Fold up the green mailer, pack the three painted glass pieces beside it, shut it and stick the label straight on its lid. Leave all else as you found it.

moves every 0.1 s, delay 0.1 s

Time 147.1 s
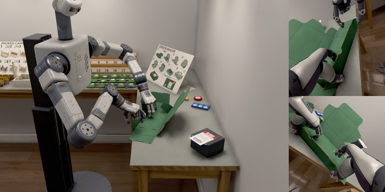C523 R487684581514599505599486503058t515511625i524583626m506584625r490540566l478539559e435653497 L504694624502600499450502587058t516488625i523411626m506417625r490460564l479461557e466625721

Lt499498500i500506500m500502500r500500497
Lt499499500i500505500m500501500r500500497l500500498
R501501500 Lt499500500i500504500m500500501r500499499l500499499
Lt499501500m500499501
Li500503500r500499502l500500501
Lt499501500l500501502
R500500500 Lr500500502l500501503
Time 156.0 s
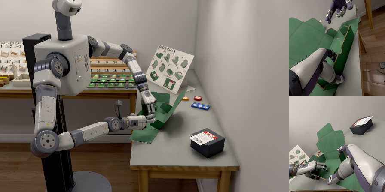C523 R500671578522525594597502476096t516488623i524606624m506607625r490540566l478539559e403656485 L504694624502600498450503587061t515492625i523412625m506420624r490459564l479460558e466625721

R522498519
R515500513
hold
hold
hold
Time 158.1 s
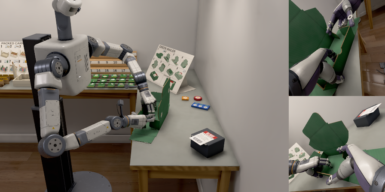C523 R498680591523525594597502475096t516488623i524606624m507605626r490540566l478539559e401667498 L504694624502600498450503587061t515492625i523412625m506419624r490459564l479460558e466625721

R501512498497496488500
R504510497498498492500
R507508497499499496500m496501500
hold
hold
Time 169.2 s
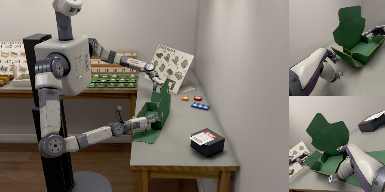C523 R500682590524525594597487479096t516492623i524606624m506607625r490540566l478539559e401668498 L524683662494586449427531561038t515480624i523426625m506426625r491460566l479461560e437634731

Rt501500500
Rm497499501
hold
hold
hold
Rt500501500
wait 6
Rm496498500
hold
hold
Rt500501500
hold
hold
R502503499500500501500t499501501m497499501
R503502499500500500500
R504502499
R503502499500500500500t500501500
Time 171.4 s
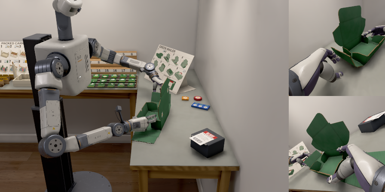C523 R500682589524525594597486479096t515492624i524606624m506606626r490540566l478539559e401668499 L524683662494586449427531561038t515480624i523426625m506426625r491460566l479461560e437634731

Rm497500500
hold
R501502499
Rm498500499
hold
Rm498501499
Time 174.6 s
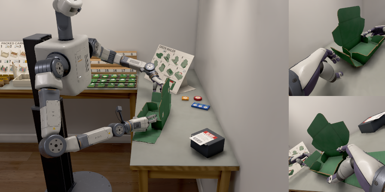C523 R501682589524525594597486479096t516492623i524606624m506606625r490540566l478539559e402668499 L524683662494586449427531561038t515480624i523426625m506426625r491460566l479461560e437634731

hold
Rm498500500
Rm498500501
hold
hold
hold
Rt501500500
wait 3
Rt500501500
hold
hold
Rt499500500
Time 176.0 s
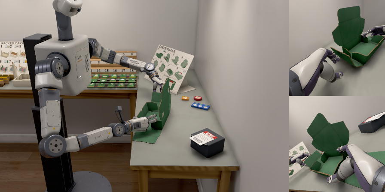C523 R501682589524525594597486479096t516492623i524606624m506606625r490540566l478539559e402668499 L524683662494586449427531561038t515480624i523426625m506426625r491460566l479461560e437634731

Rt499501500
hold
Rm498500500
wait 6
Rm498500501
hold
hold
Rm498499500
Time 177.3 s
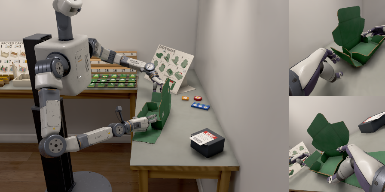C523 R501682589524525594597486479096t515492623i524606624m506607626r490540566l478539559e402668499 L524683662494586449427531561038t515480624i523426625m506426625r491460566l479461560e437634731

Rt500501501
hold
Rm498499500
hold
Rt501500500
hold
L500497501501500501500t500506500i500494500m500494500
Rt500501500m498499500 L501481504507499503500t500516500i500484500m500484500
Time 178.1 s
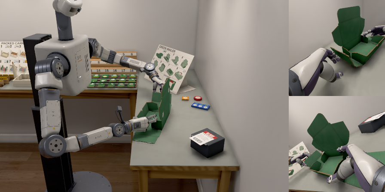C523 R501682589524525594597486479096t516491623i524606624m506606626r490540566l478539559e402668499 L524682662493586449427530561040t515481624i523425625m506425625r491460566l479461560e437634731

L501463506514498504500
L500451504519497505500
L495452498521497505500
L488463481520499502500
L480477464518502499500
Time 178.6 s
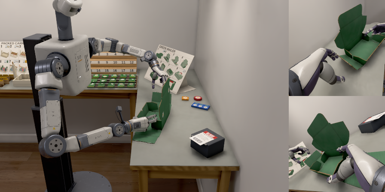C523 R501682589524525594597485479096t516492623i524606624m506606625r490540566l478539559e402668499 L522664662489596475424508564070t515495624i523411625m506411625r491460566l479461560e442613737

L475491450516503497500
Rm498499500 L474499445514503497500
L475509444511502497500
L476517444509502498500
L477523446508501498500
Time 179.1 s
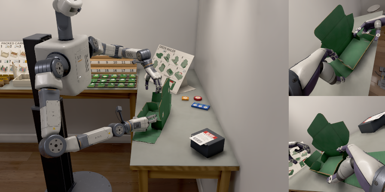C523 R501682589524525594597486479096t516491623i524606624m506606625r490540566l478539559e402668499 L510665639493600496427498568070t515496624i523411625m506411625r491460566l479461560e453630727

L478525448508500498500
L483529459506500499500
Rm498500500 L490532472504500499500
L496534487
L499532495
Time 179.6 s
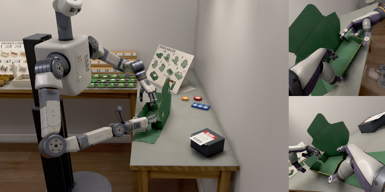C523 R501682589524525594597486479096t516491623i524606624m506606625r490540566l478539559e402668499 L503678622495600505427493568070t515496624i523411625m506411625r491460566l479461560e460646713

L502529499
L502526500
L502523500
L502520500
L501518500
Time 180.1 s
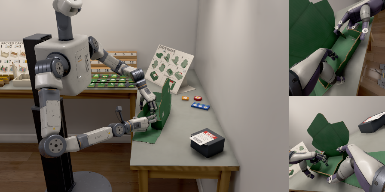C523 R501682589524525594597486479096t516492623i524606624m506606625r490540566l478539559e402668499 L504690622495600504427493568070t515496624i523411625m506411625r491460566l479461560e456650712

L501516500
L500514500
Rt499501500 L500514500500501500500
L501514502501507501500
L503513504501513502500i501499501
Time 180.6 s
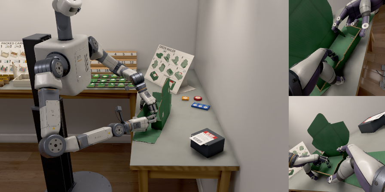C523 R500682589524525594597485479096t515492623i524606624m506607625r490540566l478539559e402668499 L504694621498600502428497570068t515496624i523412625m505413624r491460566l479461560e454650712

L504513505502517502500m501496502
L504513506502518503500i502498501
Rt500499500 L504513506503518503500m501495501
R502501500500500502500t500496500 L504513506503517503500i502498500m501494501
R504497499502500506500 L502513504503512503500m501493501
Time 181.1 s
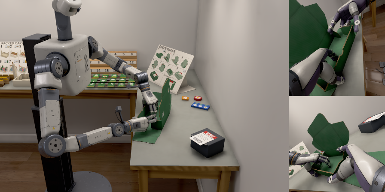C523 R500682589524525594597486479096t515491623i524606624m506607625r490540566l478539559e402668499 L507694623500600501449499586069t515496624i523410625m507414625r491460566l479461560e457645716

R506492499503500511500t500497500m499498501
R508489498504500515500 Li502500501m500492502
R509487498504500515500 Lm500491502
R511489497503500511500 Li503501501
R513491496 Lt499500500m499490502
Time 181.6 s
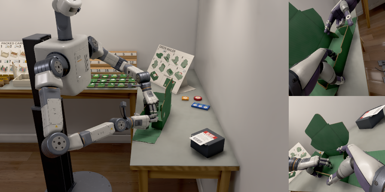C523 R502678589520524595598504478096t515488623i524606624m505606626r490540566l478539559e407664494 L507694624500600501453499588069t515496624i523409626m507413625r491460566l479461560e457644716

R514493495501500502500m501500500 L499513501i503502500
R515495495m501501499 L499513501504501503500m499489502
R515496495500500500500
R515497494499501500500 Lm499488502
R515497493499502499500 Lt499499500i501503500
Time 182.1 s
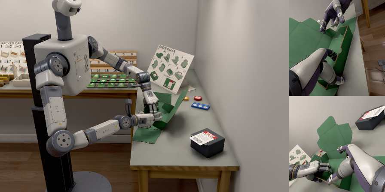C523 R509674586520524595597506478096t515488623i524606624m506606625r490540566l478539559e415659491 L507694623500600501454499589070t515496624i525409625m507413625r491460566l479461560e457644716

R515498494 Lm499487502
R515497494499502499500 Lm499486502
R515498494 Li500503500
R510499496 Lm499485501
Li500503500
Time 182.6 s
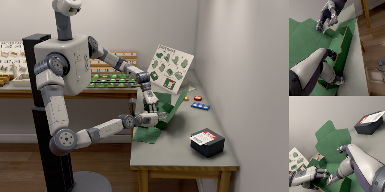C523 R514673584522525594597505476096t515488623i524606624m506606625r490540566l478539559e417658491 L507694623500600501454499589069t515496624i525410625m506413625r491460566l479461560e457644716

Li499503500m499484501
Li499504501m500484502
Lm500483502
hold
R503502499
R504503499 Lm500483501
Li499505500
Lm501482501
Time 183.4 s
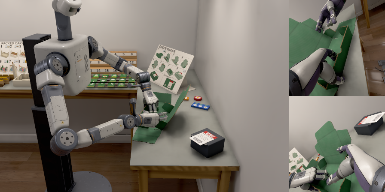C523 R514673583522525594597505476096t515488623i524606624m506606625r490540566l478539559e418658491 L507694623500600501454499589070t515496624i525410626m506412625r491460566l479461560e457644716

Li498505500
Lt500499500
hold
Rt500505501i500495501m500494500
hold
Rt500504501i500493501m500494501 Lt501500500
Rt500507502 Lm502483501
Rt501520503i500491502m500491501r500500497l501500499 Lm502483502
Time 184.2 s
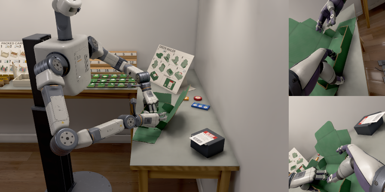C523 R515673583522525594597505476092t515493624i523599626m506600625r490540566l478539559e418658491 L507694623500600501454499589069t515495624i524411625m506411625r491460566l479461560e457644716

Rt500508502i500498501m500497500r500500499l501500500
Rt501516501i500493501m500492500r500500498l500500498
Rt500490498i500505499m500503500r500500501l500500501 Lt499501500
Rt500501500i500499500m500497500r500501500l500499500
Rt500488497i500505498m500505499r500500502l500500502 Li500502500
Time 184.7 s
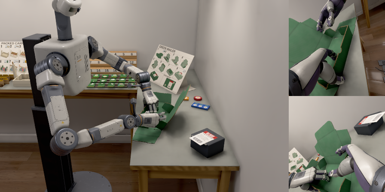C523 R515673584522525594597505476070t515508627i523593627m506593626r490540564l479539558e418658491 L507694624501600501454499589069t516495624i523412625m507411625r491460566l479461560e457644716

Rt500493498i500502499
Lt499500500
Li500501500
R502502500
R501508499 L499513500503499504500i500500501
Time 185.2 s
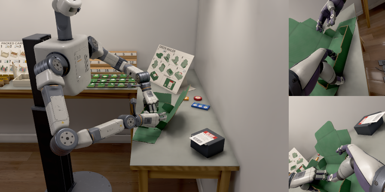C523 R515673583522525594597505476087t515496624i523598625m506598625r490540566l478539560e418658491 L507694624501600501454499589069t515496624i523412625m507411625r491460566l479461560e457644716

R499513499500501500500 L499513500503497504500t499499500m500483501
R498516499 L499513499503495504500
R497514501 L499513499504495504500i500499500m500483501
R495510503500500502500 L499513499504494504500
R493506505 L500513499504495504500i501497500
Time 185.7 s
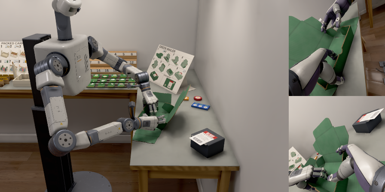C523 R512678584523525594597505475087t515496624i523598625m507598625r490540566l478539560e415661493 L507694623500600501448499585070t515496624i523414626m507408625r491460566l479461560e456645716

R491504506501500502500 Lm500486501
R491505506m499499501 Li501496499
R491507506500500501500 Li500495499m500487501
R493508505499500500500m498498501 Li500495499
R495509503499499498500 Li500499500m499488501
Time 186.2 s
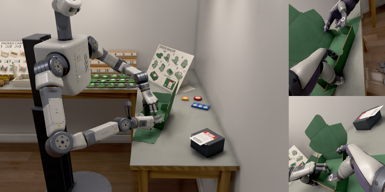C523 R508679587523525594597505475087t515496624i523598625m508599625r490540566l478539560e410664495 L506694623500600501446499584072t515496624i524409625m507409625r491460566l479461560e456646716

R499510501499499496500m497498500 L500513501503499504500i500501500
R501511499499498495500
R502512499499498495500m496498500 L501513501m499489502
R502512499499498495500 Lt500499501i500501500
R502512499499498496500m495499500 Lm499490502
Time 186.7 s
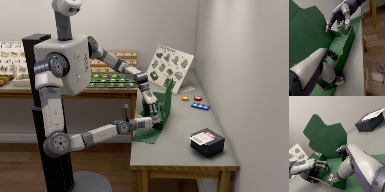C523 R506681587523525594597494478087t517496624i523598625m508597625r490540566l478539560e408665496 L506694623500600501445499584071t514496624i524410625m506408625r491460566l479461560e456646716

R502512499499499498500 Lt501499500
Rt495500500 Lt501499500i500502500m500494501
R502510499t493499500m495500501 Lt501494500i500505500m500502500r500499498l500500499
Rt492499500 Lm500503500l500500498
Rt491498499 Lt500494500i500505501m500505501r500500497l501500497
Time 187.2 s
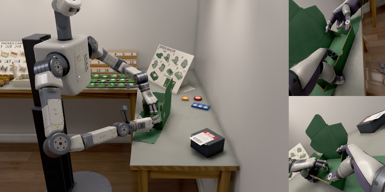C523 R506681587523524594597490479086t520497625i523598625m507598626r490540566l478539560e408665496 L506694622500600501445499584066t516493625i524413625m506410624r491460565l479461559e456646715

Rt490498499m494499500 Lt500494500i500506501m500505501r499500497
R502510499t489497499 Lt500493500i500507501m500506501l501500497
Lm500506500r500500497
Rt489497498 Lt500497500r500500497l500500498
Rt493498499i500499500m497499500 Lt499500500i500505500m500505500r500499498l500499498
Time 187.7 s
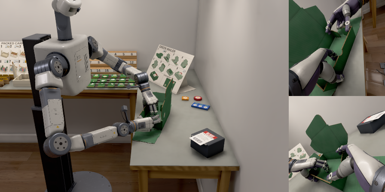C523 R507681587523524594597490479085t518497625i523598625m506597626r490540566l478539560e408665496 L507694622500600500445500584059t516488625i524414625m507413625r490460561l479461555e456646715

Rt496506501i500495501m499496500r500500498l501500498 Lt499502500m500501501l500499499
R503511499t497514501i500492501m500492500r500500497 Li500504500r500499501l500499501
Rt497512501i500494501m499494500l501500497 Lt500502500r500500502
R504509499t496505500i500498500m498497500r500500497 L499508504t500504500i500498500m500496501r500500502l500500502
Rt496498499i500502500m497501500r500500497l501500497 L498503504504499503500t500506500i500496501m500494501r500501505l500501504
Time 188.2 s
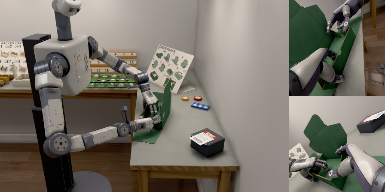C523 R507682587523525594597490479068t520508627i523591627m509592625r490540564l479539557e408665496 L507694622499600500445499583060t515490625i524414625m507416625r490459561l478460555e456646715

Rt495495499i500504500m497503500r500500497 L498497503503498502500m500494501
Rt495494499r500500497l500500498 L499495501i499498500m500496501l501501503
Rt495494499i500503499m497503500r500501498l500501499 Lm500497501
Rt495494499r499501500 Li500501500m500501500
Rr499501501l500500501
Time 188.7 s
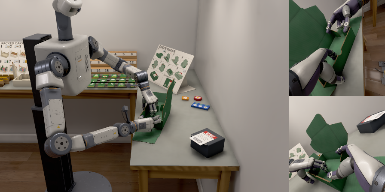C523 R507682587523525594597490479079t520502626i524595626m510596625r490541560l479540554e409665496 L506692623498600503443496582071t515495625i523410625m507409626r490460566l479461560e457645715

Rt495496499i500501500r500500502l500500502
R501501500500500500500i500501500r500500502l500499502
Rr500500502
Rl500500501
hold
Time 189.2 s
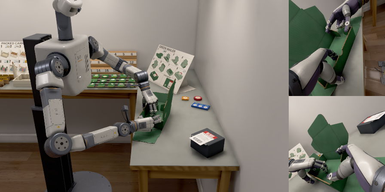C523 R508681587523525594597490479083t519498625i524597626m508597625r490541563l478540557e409665496 L506692623498600503444496582070t515496625i524411626m507410625r490460566l479461560e457645715

hold
R499508499500500502500t496499500m498500500r500500501l501500501 L497488500499498499500
R498512498500500503500 L495475501498497498500
R498513498 L495464502498500498500
L498461504498504499500
Rr500500501 L505460510497504500500
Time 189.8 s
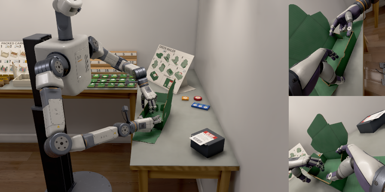C523 R507682587523524594597491479084t521499625i524597626m509598625r490541564l479540558e409665496 L504685623500600501442499581070t515496625i524411626m507410625r490460566l479461560e457643717

L513461519495501501500
R500510499 L523467531493496503500
L530472541492491505500t500496500i500504500m500506500
Ri500501500l500500501 L534479549491488505500t500490500i500510500m500512500
L533484552490487505500t500490500m500512500
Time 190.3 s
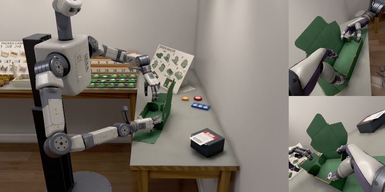C523 R507682587523525594597491479084t522498625i524597626m510598625r490541564l479540558e408665496 L512666636497600492439505579065t515494625i524413626m507414626r490460566l479461560e454627728

L530492556489487505500t500490500i500510500m500511500
L526500556487488504500t500492500i500505500m500506500
L522513550486491503500t500498500i500505500
L518524539484494502500t500497500
L512534522484497501500t500494499i500506499m500503499l500500499
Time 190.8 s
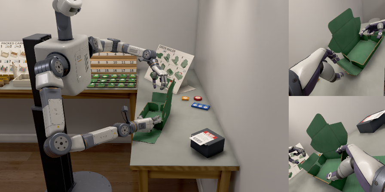C523 R507682587523525594597491479084t522498625i524598626m510598625r490541565l479540559e409665496 L524664658494596474426513566041t515481625i524425626m506426626r490460566l479461560e445614736

L507539507485500499500t500498500i500501500m500500499l500499500
L503541497486502498500m500499500
L502538495487502498500i500498500l500500501
L501527496491501499500t500501500
hold
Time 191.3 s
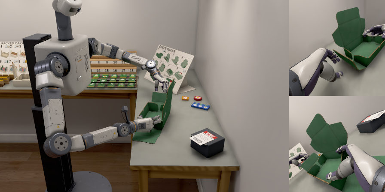C523 R507682587523525594597491479084t522498625i524598626m510598625r490541565l479540559e408665496 L527682661494586449426530560038t515479625i524427626m507426625r490460566l479461560e441631732

hold
hold
hold
hold
L502501500
L503501499
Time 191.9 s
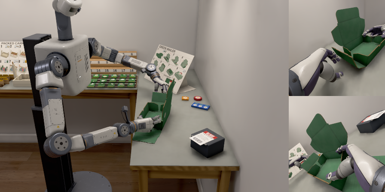C523 R507682587523525594597491479084t522498625i524598626m510598625r490541565l479540559e408665496 L527683661495585448426532559038t515480625i524427625m507426625r490460566l479461560e440632731

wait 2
L501501500
hold
L501501499
L499504492498500499500
L496507484496501497500
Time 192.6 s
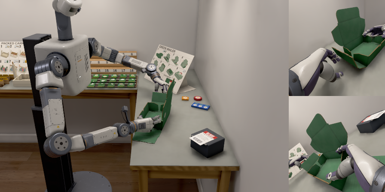C523 R507682587523525594597491479084t522498625i524598626m510598625r490541565l479540559e408665496 L527683661495585448426532559038t515480625i524427625m507426625r490460566l479461560e441632731

L495504479496504492500
L498497479497507486500e495515494
L500492482498509482500e496516493
L501491484499511482500e497518491
L501491484499512482500e497522487
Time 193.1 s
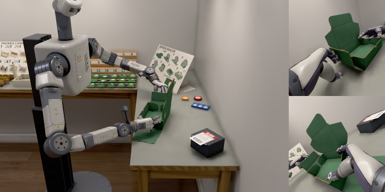C523 R507682587523525594597491479084t522498625i524598626m510598625r490541565l479540559e409665496 L526683652505583444439547564038t515480625i524427625m506426625r490460566l479461560e438640728

L499493484498512482500e497522486
L496495482497511481500
L492498480497511481500
L491498479497513485500
L492499480497517489500i500499500
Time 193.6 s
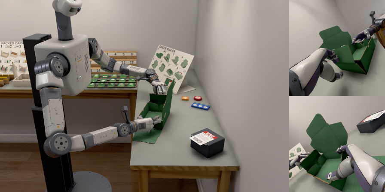C523 R507682587523525594597491479085t522498625i524598626m510598625r490541565l479540559e408665496 L524679644519577439468564570038t515480625i524427625m506426625r490460566l479461560e436650721

L495498484497520494500
L497499485497521498500
L498500487499522500500i501498501
L498502487501522500500
L499502488503522500500
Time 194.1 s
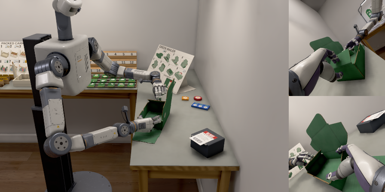C523 R507682587523525594597491479085t522498625i524598626m510598625r490541565l479540559e408665496 L521678636503573432497568573038t515480625i524426626m506426625r490460566l479461560e448654713

L499503489505521500500
L500504491511517499500e529490491
L500507492516512498500i500500499e523486498
L500508493520506496500i500501499e516485503
L500509493522502496500
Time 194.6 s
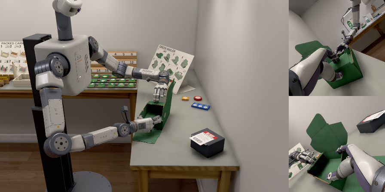C523 R507682587523525594597491479085t522498625i524598626m510598625r490541565l479540559e408665496 L519680633488583445519556580039t515480625i524426625m506426625r490460566l479461560e460650709

L500509494522500495500m500501500
L500510494522500495500
L500510495522500495500
L500509495522500495500t500499499
L501509496521500495500t500498499
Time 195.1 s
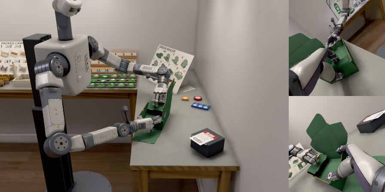C523 R507682587523525594597491479085t522498625i524598626m510598625r490541565l479540559e408665496 L519684631495597477523523594039t515480625i524426625m506426625r490460566l479461560e465645709

L501508496520500495500
L501506497514499497500t500499500
hold
hold
Lm500500501
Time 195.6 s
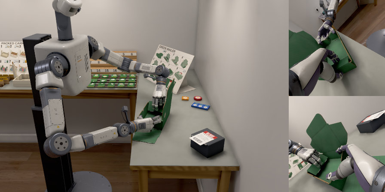C523 R507682587523525594597491479085t522498625i524598626m510598625r490541565l479540559e408665496 L519687631500600500523500597038t515480624i524426625m506427625r490460566l479461560e468643708

hold
L502501501t500501500i500504500
L502501502
L502501503i500504500m500500499
L502500503t500495500i499502500m500504499
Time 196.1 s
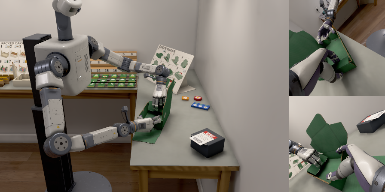C523 R507682587523525594597491479085t522498625i524598626m510598625r490541565l479540559e408665496 L519687631500600500523500597038t515481624i524429625m506426626r490460566l479461560e468643708

L503500504500501500500t501492499i499503499m500505498r500500499l500500498
L503500504m500505499r500499498
L504500504t500495499i500504499m500505499l500500498
L503500503r500500498
L503500504l501499499
